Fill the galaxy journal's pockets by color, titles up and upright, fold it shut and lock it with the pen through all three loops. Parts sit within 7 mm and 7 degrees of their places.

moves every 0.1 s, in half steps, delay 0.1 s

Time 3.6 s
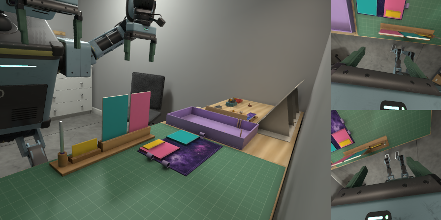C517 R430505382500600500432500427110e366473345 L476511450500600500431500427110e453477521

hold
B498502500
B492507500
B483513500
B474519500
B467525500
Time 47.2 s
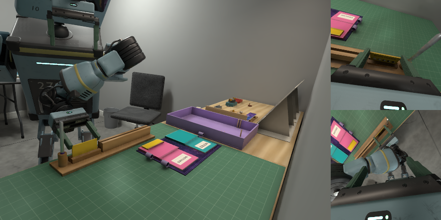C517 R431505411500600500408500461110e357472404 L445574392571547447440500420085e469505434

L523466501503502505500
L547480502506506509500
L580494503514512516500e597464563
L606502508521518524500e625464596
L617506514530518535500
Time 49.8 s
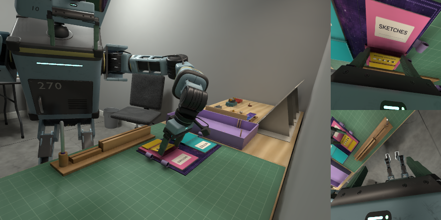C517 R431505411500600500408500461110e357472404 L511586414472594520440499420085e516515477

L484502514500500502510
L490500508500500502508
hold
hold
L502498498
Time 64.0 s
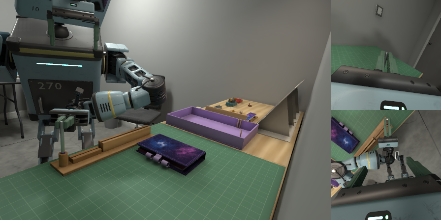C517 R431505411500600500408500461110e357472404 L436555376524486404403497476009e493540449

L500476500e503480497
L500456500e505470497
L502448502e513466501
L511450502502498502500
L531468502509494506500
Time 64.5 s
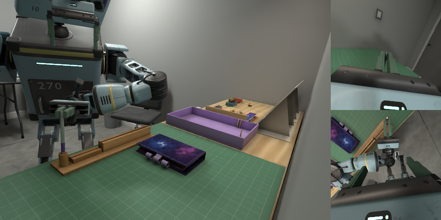C517 R431505411500600500408500461110e357472404 L437545377525487404403497476009e495533449

L558492502519490512500
L590510501531484520500e547482547
L611524501540478526500e553476556
L614538498543478530500e552478561
L611550495545482531500e543484560
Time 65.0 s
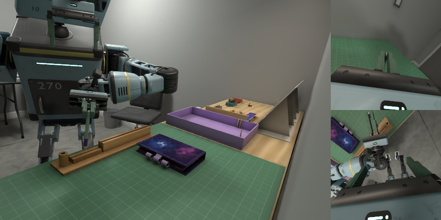C517 R431505411500600500408500461110e357472404 L461548377538521410410488459009e508528462

L602558491545484531500e533490550
L592562491541486528500e525490540
L568552494531490522500
L542534497521492514500
L520518498512496508500
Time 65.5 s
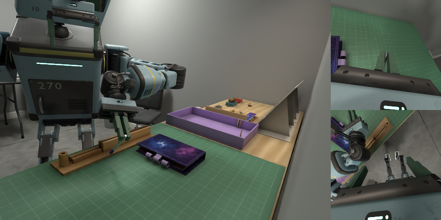C517 R431505411500600500408500461110e357472404 L481561375538555426418484446009e513526471

L506506499
hold
hold
B504502500
B514509501
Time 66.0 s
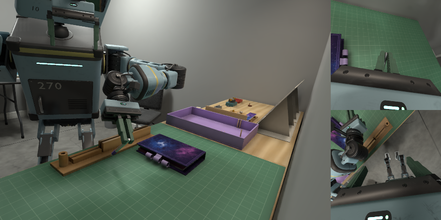C517 R431505411500600500408500461110e357472403 L482563374538558428419484444009e514526471

B527516501
B534520501
B531519501
B519512501
hold
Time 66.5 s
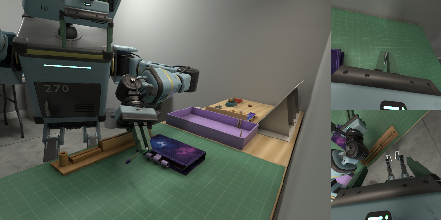C517 R447506400500600500408500461110e371472393 L498564364538559428419484444009e527526461

hold
hold
hold
hold
hold
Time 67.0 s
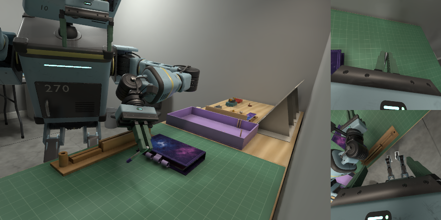C517 R445505402500600500408500461110e371472394 L496563365538558428419484444009e527526462

hold
hold
hold
L520504500508496507500
L545510501519492512500
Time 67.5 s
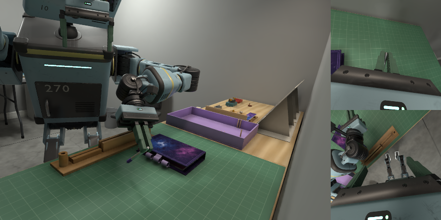C517 R445505402500600500408500461110e371472394 L497563365538559429419484444009e527526462

L578518500530488518500
L598526500540482524500
L606532500543480528500e496484491
L604536498543480528500
L590538501538484525500
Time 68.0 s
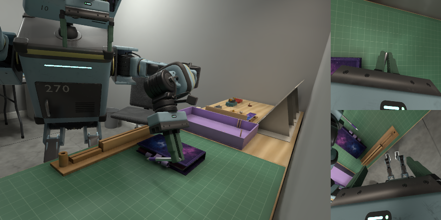C517 R445505402500600500408500461110e371472394 L523571365529588461433490427009e527523461

L580538503535484521500
L569536506530486518500
L554530505526488515500
L538520504517492511500
L519508502507496505500
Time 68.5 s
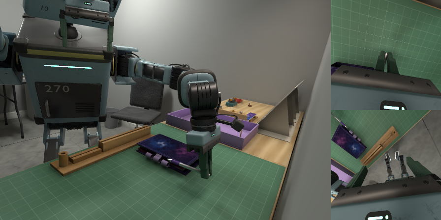C517 R445505402500600500408500461110e371472394 L538580366515598488442499419009e519525449

L507502503
hold
hold
L503520505502500502500
L506538511505500503500
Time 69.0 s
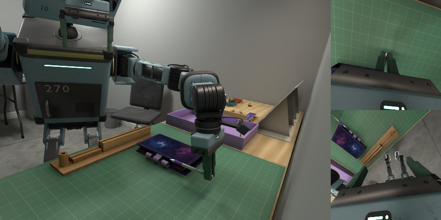C517 R445505402500600500408500461110e371472394 L539581367514598490442500418009e518526448

L505544513505500505500
L499534513503500505500
L489520515e509504514
L481506518e517496521
L476500519
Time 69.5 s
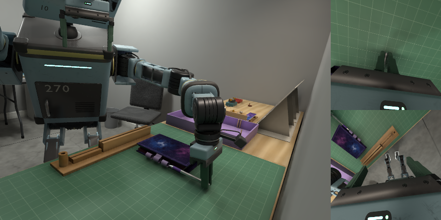C517 R445505402500600500408500461110e371472394 L538589371511599492442500418009e520529451

L474502520
L470500521
L468500523
L470500523
L474500520
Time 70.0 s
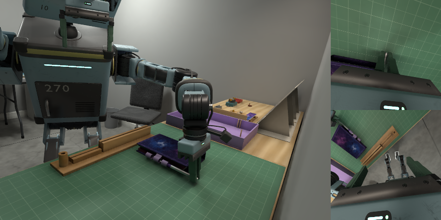C517 R445505402500600500408500461110e371472394 L530589376512599492442500418009e525529458

L484500512500500502500
hold
hold
L500500500
L500500500500500500510
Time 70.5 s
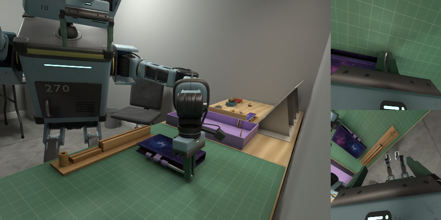C517 R445505402500600500408500461110e371472394 L528589378511599492442500418009e525529459

L500500500500500500508
hold
hold
L502500500
L512500491
L525500482
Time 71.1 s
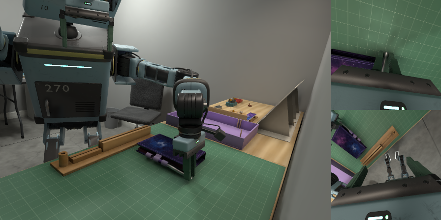C517 R445505402500600500408500461110e371472394 L529589377511599492442500418017e525529459

L522500479
L514502481
L500504480500500498500
L488506482
L479502496
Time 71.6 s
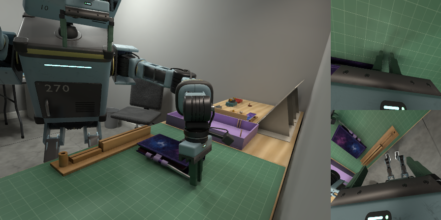C517 R445505402500600500408500461110e371472394 L531590372511599492442500418017e521530453

L474496512e511490512
L470492523
L467494525
L463496528
L461498529
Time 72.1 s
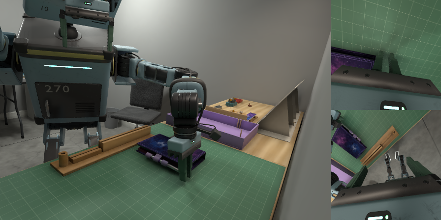C517 R445505402500600500408500461110e371472394 L523588377512599492442500418017e525528458

L465498526
L472500520
L484500514
hold
L500500500
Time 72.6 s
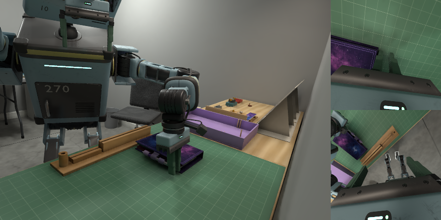C517 R445505402500600500408500461110e371472394 L517588382512599492442500418017e527529461

hold
hold
hold
L490500508500504502500
L479500517500508502500
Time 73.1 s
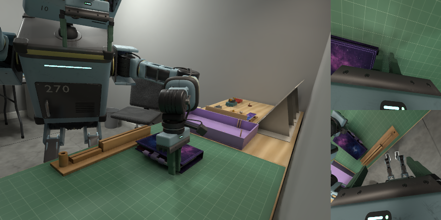C517 R445505402500600500408500461110e371472394 L516588382511599492441500419017e527529462

L484500514500508500500
hold
hold
hold
L500500500
hold
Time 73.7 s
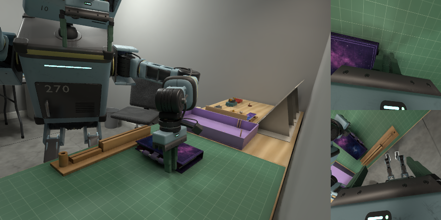C517 R445505402500600500408500461110e371472394 L514588384511599492439500421017e528529463

L500498500
L500484498
L501464496
L494442499
L485428507500500498540e503464503
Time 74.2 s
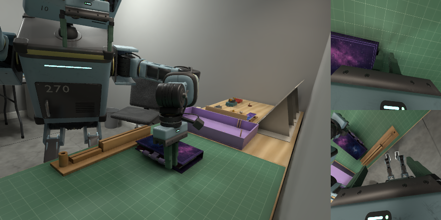C517 R445505402500600500408500461110e371472394 L514581384511599492438500421017e528526463

L466424524497500497540
L449434541497498497540
L441440551497498497540
L439442552497500495540
L449454541497500497540
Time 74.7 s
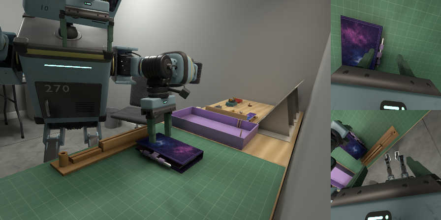C517 R445505402500600500408500461110e371472394 L501562394515598488439500421078e530518467

L465470530500500498532
L483484516
L493494506500500500500
hold
hold
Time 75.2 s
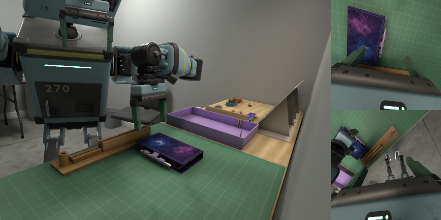C517 R445505402500600500408500461110e371472394 L496558398516598487439500421110e530517468

hold
hold
hold
hold
hold
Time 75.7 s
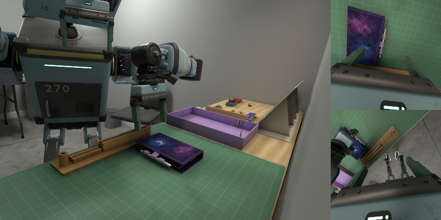C517 R445505402500600500408500461110e371472394 L496558398516598488439500421110e530517468

hold
